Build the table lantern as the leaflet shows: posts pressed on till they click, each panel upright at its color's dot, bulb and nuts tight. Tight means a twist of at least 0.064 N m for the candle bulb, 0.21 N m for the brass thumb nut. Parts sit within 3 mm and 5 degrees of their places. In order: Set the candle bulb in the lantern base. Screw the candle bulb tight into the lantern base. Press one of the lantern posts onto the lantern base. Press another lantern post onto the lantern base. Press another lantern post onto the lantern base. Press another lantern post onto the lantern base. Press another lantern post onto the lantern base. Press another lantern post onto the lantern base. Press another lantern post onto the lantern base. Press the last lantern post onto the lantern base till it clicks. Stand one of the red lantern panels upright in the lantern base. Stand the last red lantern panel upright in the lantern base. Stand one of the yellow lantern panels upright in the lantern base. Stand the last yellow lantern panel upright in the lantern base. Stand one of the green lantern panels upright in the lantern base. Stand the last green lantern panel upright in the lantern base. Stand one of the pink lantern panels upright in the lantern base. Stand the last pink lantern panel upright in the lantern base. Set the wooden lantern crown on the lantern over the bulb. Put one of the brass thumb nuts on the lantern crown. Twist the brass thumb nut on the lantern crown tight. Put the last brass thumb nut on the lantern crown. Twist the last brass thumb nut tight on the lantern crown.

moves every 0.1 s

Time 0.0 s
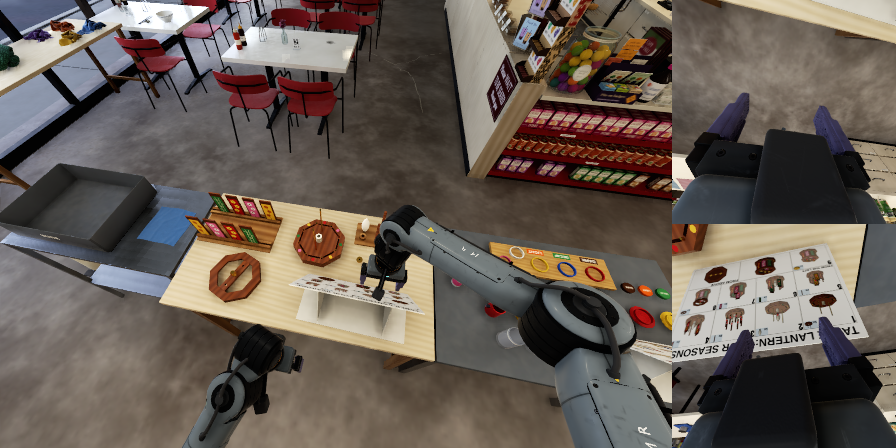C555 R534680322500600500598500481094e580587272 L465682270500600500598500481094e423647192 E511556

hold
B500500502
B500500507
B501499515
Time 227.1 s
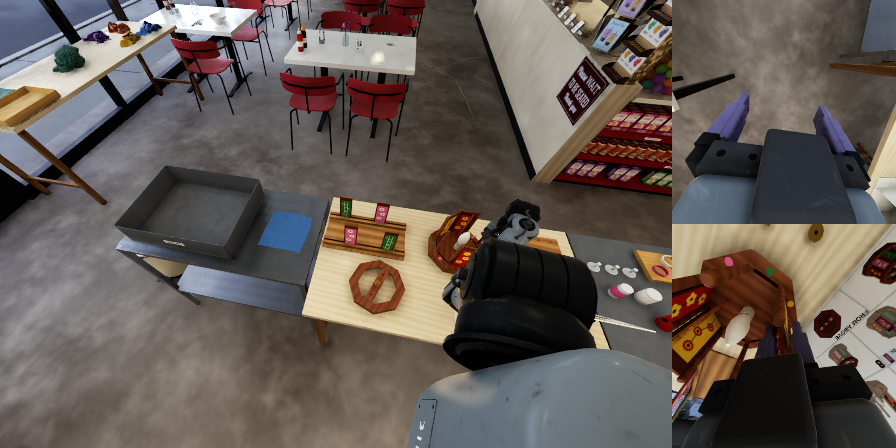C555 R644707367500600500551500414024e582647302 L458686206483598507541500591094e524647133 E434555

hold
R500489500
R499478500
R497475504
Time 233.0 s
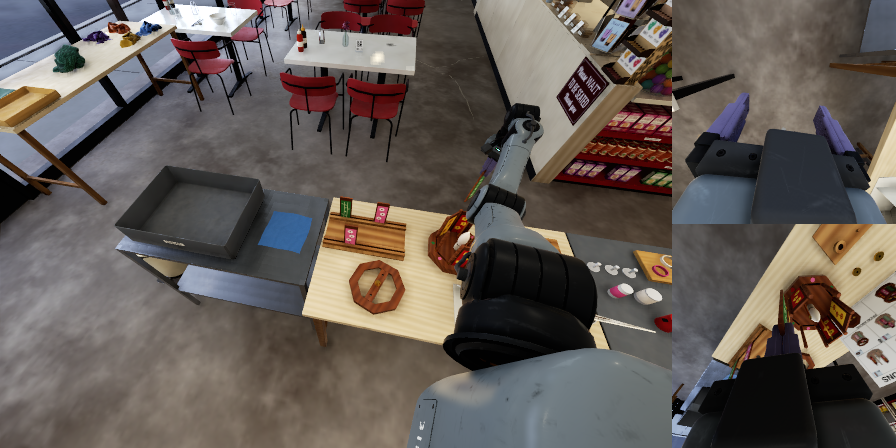C555 R639660417500600500565500424005e593613340 L458686206483598508541500591094e524647133 E434555

R544504476500486500500e525492489
R541509471500486499500e523498485
R537514467500487499500e518505482
R533518466500487500500e515508481
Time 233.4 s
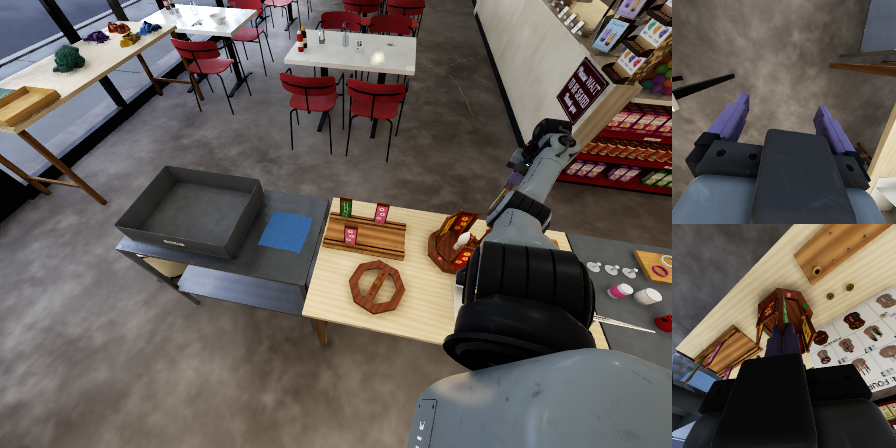C555 R657665404500600500579500439005e603612333 L458686206483598507541500591094e524647133 E434555

R530523465500487500500
R526526464500487500500
R520529464500487500500
R515533465499486499500
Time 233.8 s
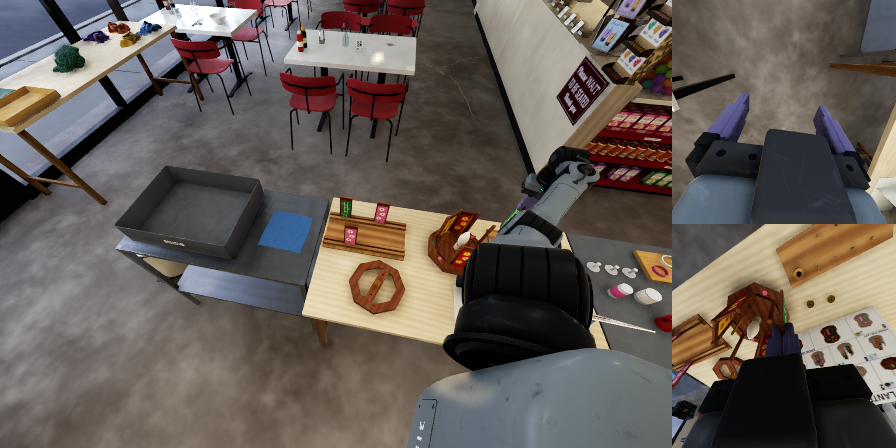C555 R667677388500600500590500457005e607618324 L458686206483598507541500591094e524647133 E434555

R506537470499487499500
R495537476500488500500
R482536485500490501500
R474533493500492500500
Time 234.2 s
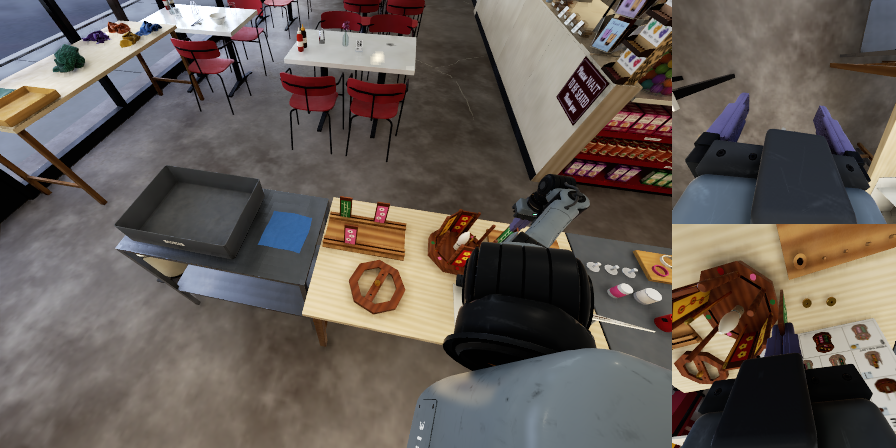C555 R663693379500600500596500473005e606626316 L458686206483598507541500591094e524647133 E434555

R474524500500495500500
R478515502
R488506502
R496502501
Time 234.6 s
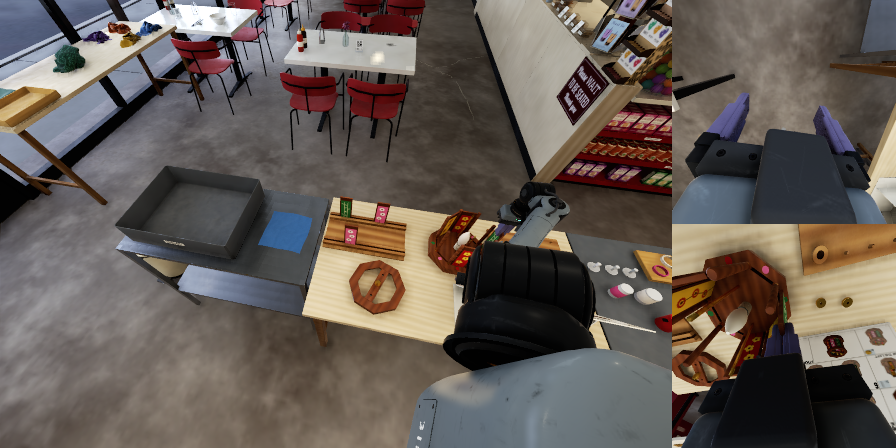C555 R655699379500600500597500476005e600633313 L458686206483598507541500591094e524647133 E434555

hold
hold
R496500501
R493500501
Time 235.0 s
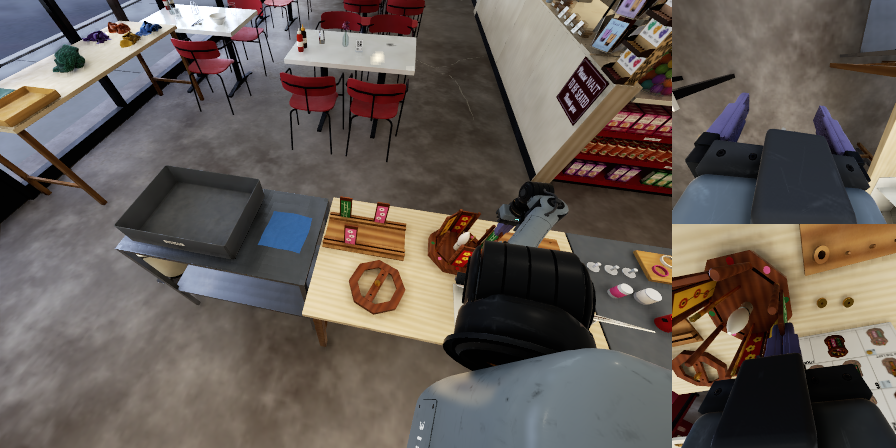C555 R654699379500600500597500476005e600633313 L458686206483598507541500591094e524647133 E434555

R493501501
R496502501
R498505500
R499507500
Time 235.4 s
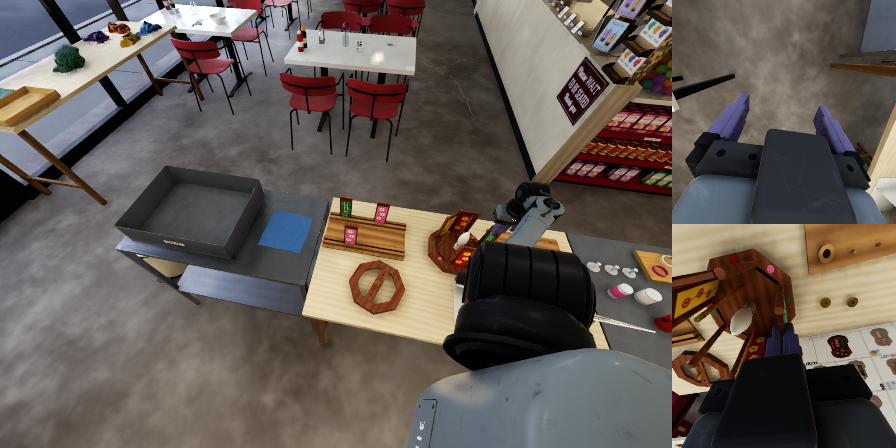C555 R653701380500600500597500476005e598634313 L458686206483598507541500591094e524647133 E434555

R500509500
R500511500
R500511500
R500511500
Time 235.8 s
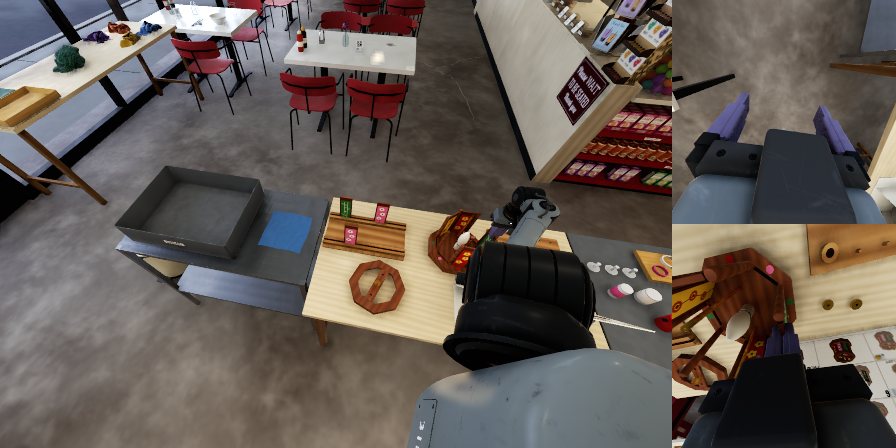C555 R653705380500600500597500476005e600633313 L458686206483598507541500591094e524647133 E434555

hold
R501501500
R500501500
hold
R500501500500500500519
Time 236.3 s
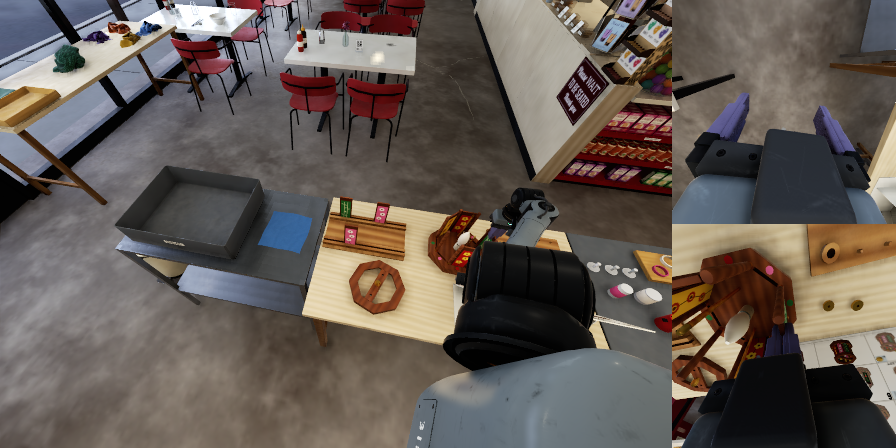C555 R653706380500600500597500476005e600633313 L458686206483598507541500591094e524647133 E434555

hold
hold
hold
hold
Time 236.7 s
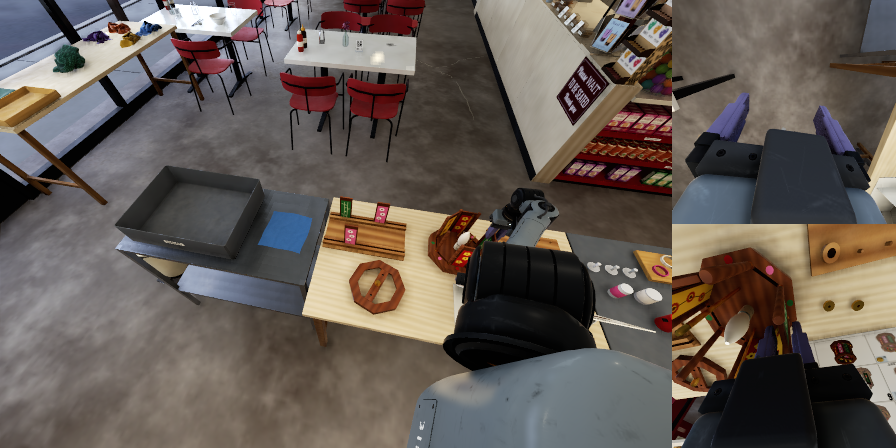C555 R653706380500600500597500476024e600633313 L458686206483598507541500591094e524647133 E434555

hold
hold
hold
R500489500
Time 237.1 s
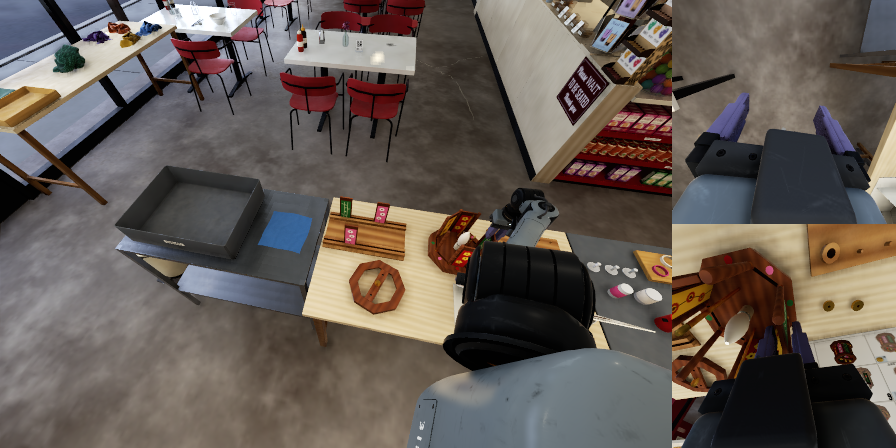C555 R653706380500600500597500476024e600633313 L458686206483598507541500591094e524647133 E434555

R499478500
R495476501500502500500
R489480502500504500500
R478487505500510500500
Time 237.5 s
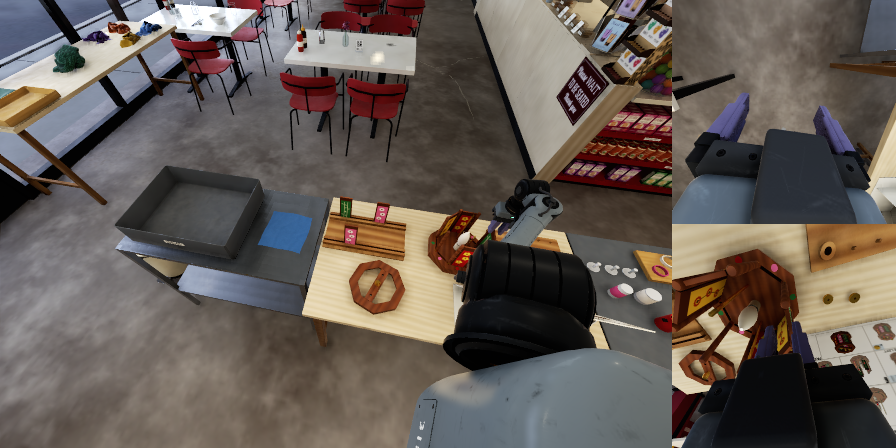C555 R649696380500600500596500471024e595636313 L458686206483598507541500591094e524647133 E434555

R467492509500516500500
R462496513500518500500
R463498517500518500500
R465499519500519500500
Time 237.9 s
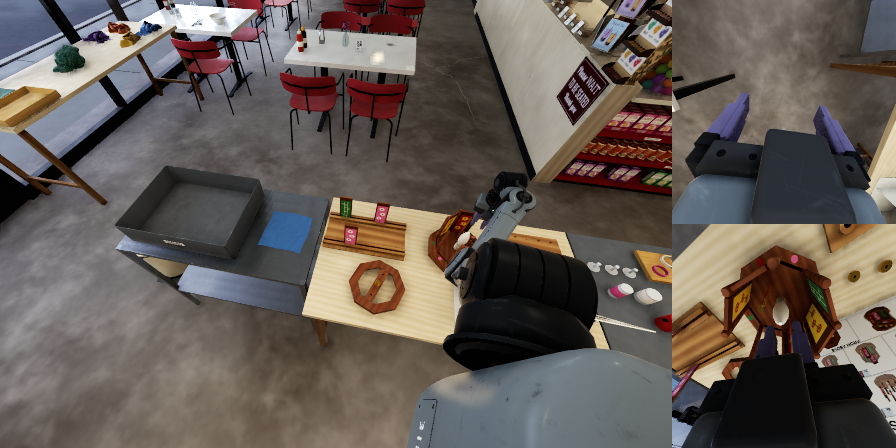C555 R633694387500600500584500446024e584641314 L458686206483598507541500591094e524647133 E434555

R465498520500519500500
R465498521500519500500
R464498521500519501500
R464497519500518501500
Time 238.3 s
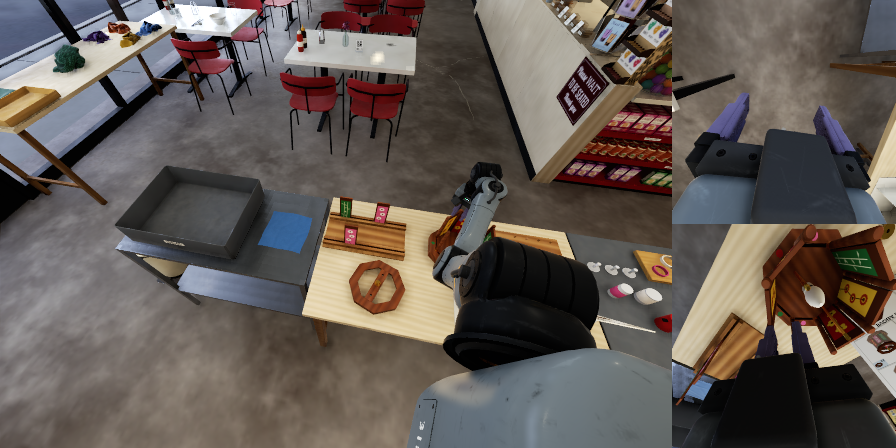C555 R617693396500600500565500424024e577642316 L458686206483598507541500591094e524647133 E434555

R464496517500518500500
R463497516500519500500
R464497515500518500500
R468496512500513500500
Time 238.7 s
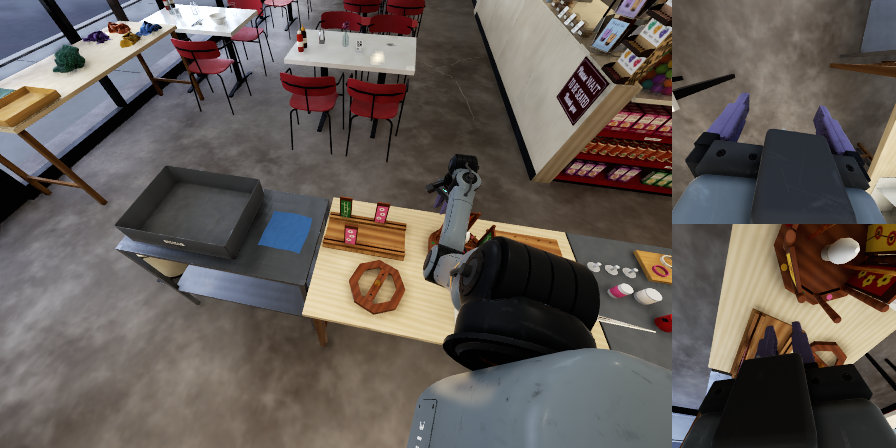C555 R601692403500600500541499409024e571643318 L458686206483598507541500591094e524647133 E434555

R475497509500507500500
R486499504
hold
hold
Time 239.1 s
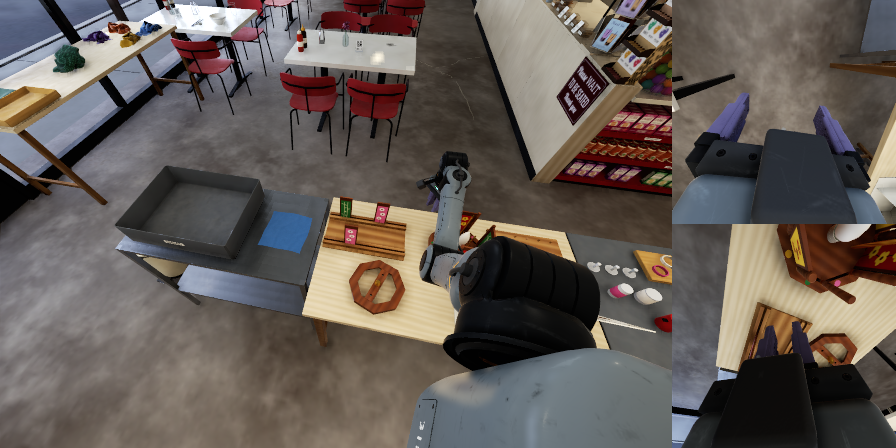C555 R596691404500600500538499407024e569643319 L458686206483598507541500591094e524647133 E434555

hold
R500500501
B508501502
B523504505
B538507507
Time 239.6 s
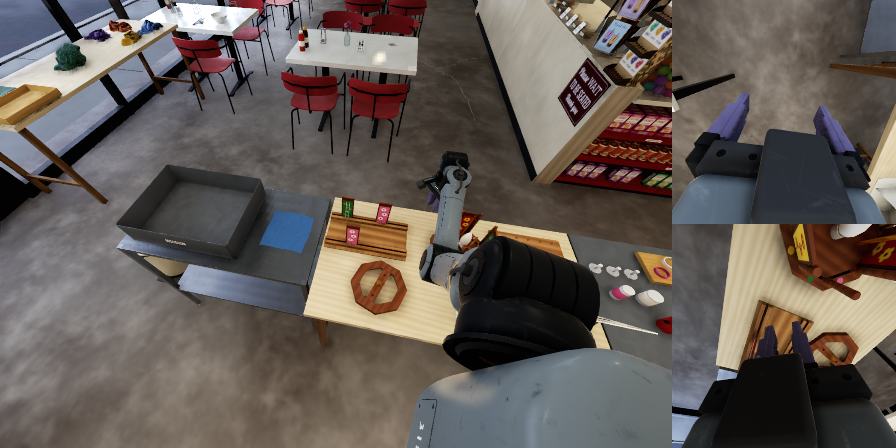C555 R589690406500600500539499408024e561642321 L453686207483598507540500592094e518646135 E434555

B548509509
B552510511
R500500500500501500500 B550509510
B543508509
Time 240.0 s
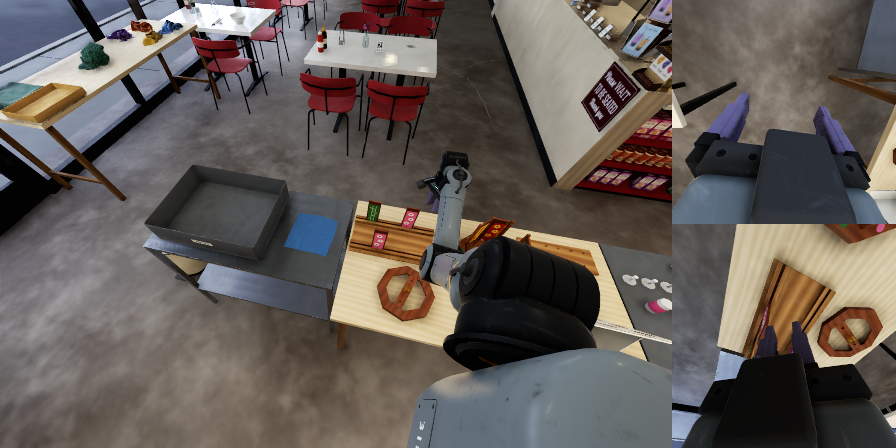C555 R590692403500600500537500407024e562644317 L452687205483598507541500591094e518648132 E434555

B532506506
B516503503
hold
hold
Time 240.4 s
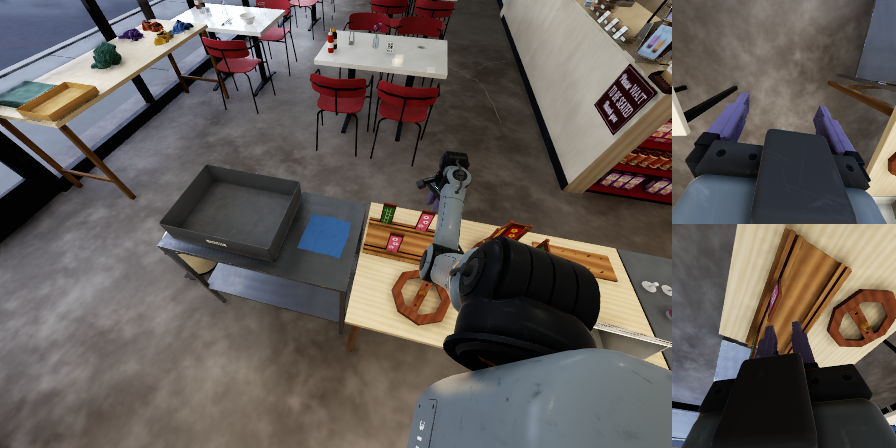C555 R594692403500600500537500407024e566644317 L455687206483598507541500591094e521648132 E434555

hold
hold
hold
hold
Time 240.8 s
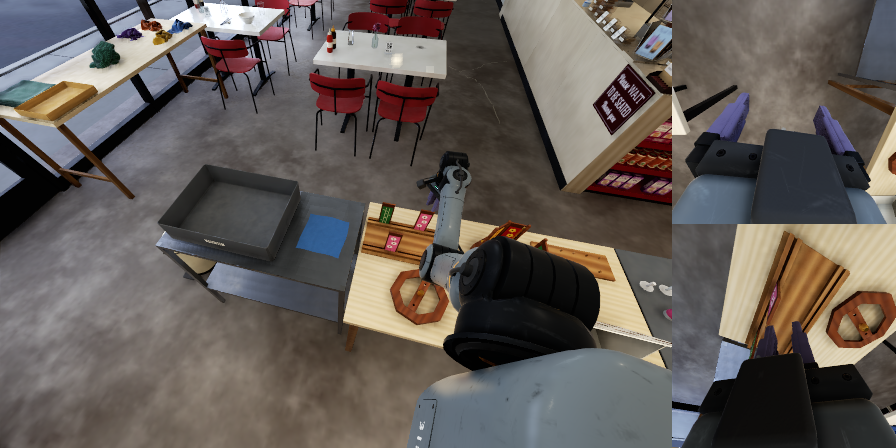C555 R594692403500600500537500407024e566644318 L455687206483598507541500591094e520648132 E434555

R490500504500503500500
R479501508500507500500
R470501511500512500500
R464501512501516500500
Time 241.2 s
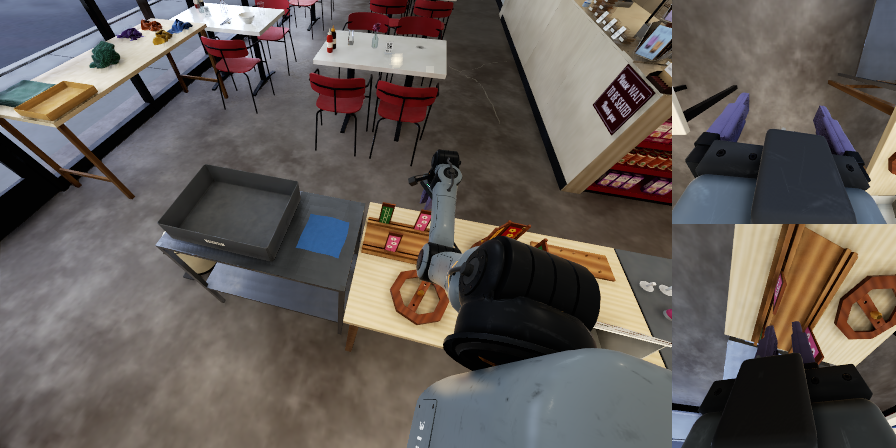C555 R586692406500600499526499404024e563643319 L455687206483598507541500591094e520648132 E434555

R461501513501518500500
R461502512500518500500
R462503514500517500500
R463506515500517500500
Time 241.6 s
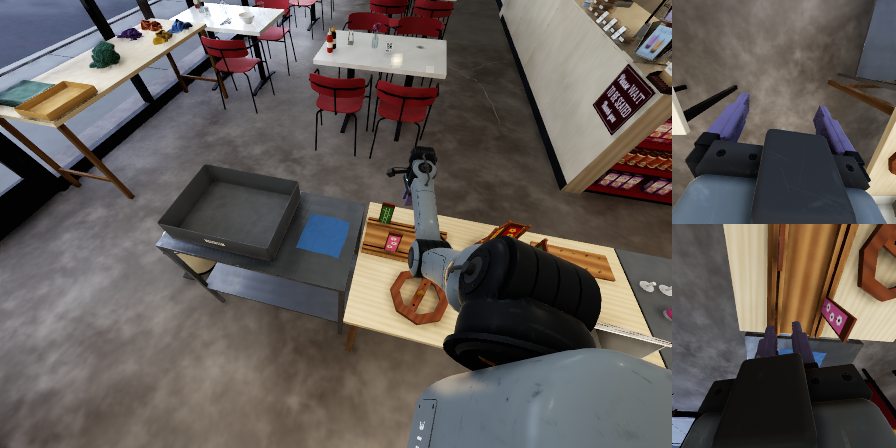C555 R569693412500600500499500400024e558642322 L455687206483598507541500591094e520648132 E434555

R467513516500518500500
R474520517500517500500
R484525513501511500500
R492526507501504500500
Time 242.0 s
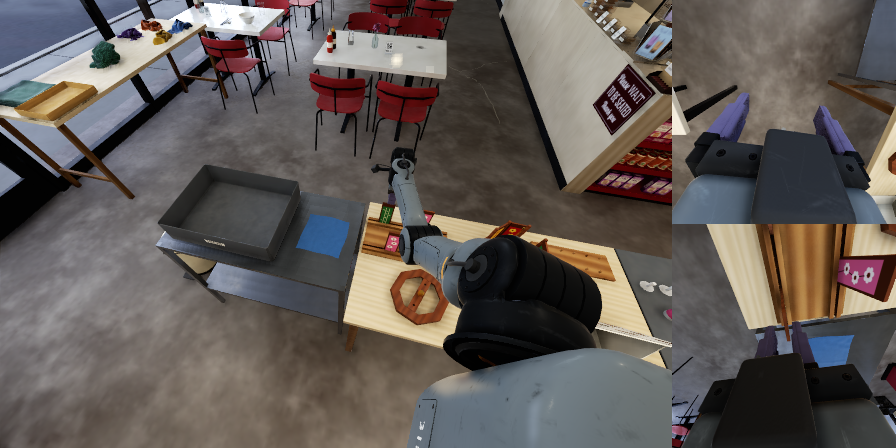C555 R557701419501600500476500403024e553637329 L455687206483598508541500591094e520648132 E434555

R497526501500501501500
R500521500
R501512501501500500500
R500504500
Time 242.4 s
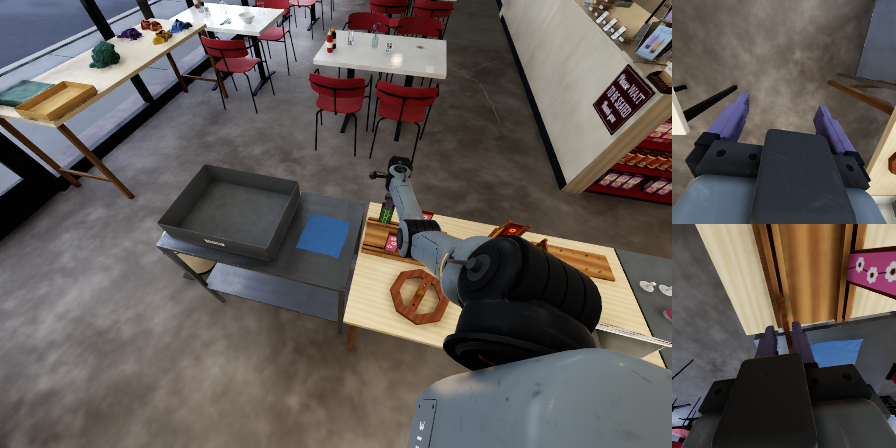C555 R557710419500600500475500403024e552635332 L455687206483598507541500591094e520648132 E434555

hold
hold
R500500500500500500476
hold
hold
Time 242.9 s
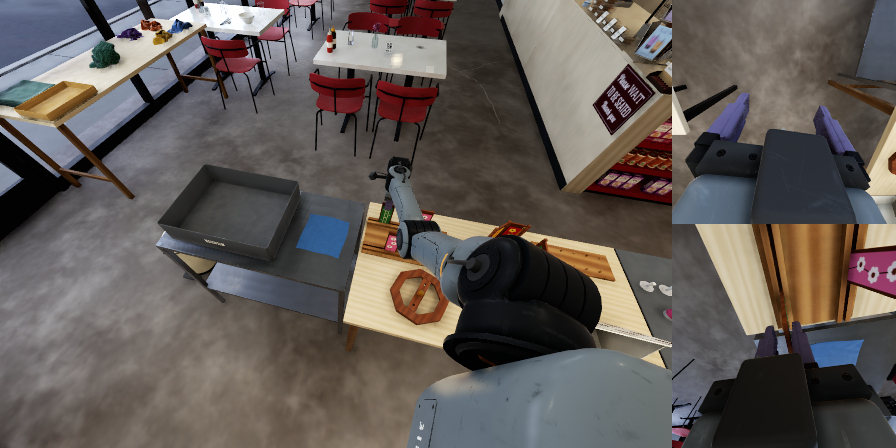C555 R557710419500600500475500403024e551635331 L455687206483598507541500591094e520648132 E434555

hold
hold
hold
hold
hold
